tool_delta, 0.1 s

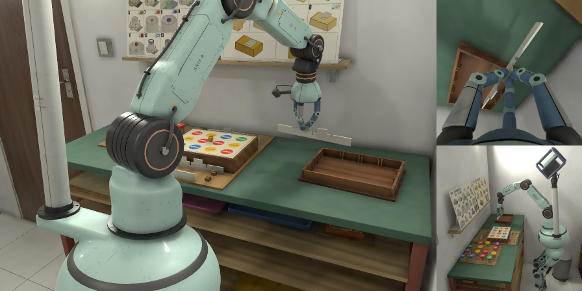R 258 398 1131, 3 99 11, 53 -11 84, 0, tips 0 -10 147, 6 4 146, -6 4 146. Base. Camera 535, -2 37 93, 100 5 0

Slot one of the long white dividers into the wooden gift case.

R449483500505501499500t500511494i488492492m514491491 B500500500
